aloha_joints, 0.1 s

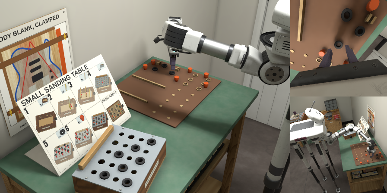R joints -21 102 107 89 77 74 -101, 766 -202 914, 0 0 -100, 60 -80 0, 43. Torso joints 686. Base. Camera 19 1117 1758, 47 -68 -57, -82 -57 0
[-0.365, 1.778, 1.867, 1.545, 1.348, 1.290, -1.767, 0.39, 0.686, 0.000, 0.000, 0.000]

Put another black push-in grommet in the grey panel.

[-0.370, 1.778, 1.866, 1.551, 1.351, 1.284, -1.769, 0.39, 0.686, 0.000, 0.000, 0.000]
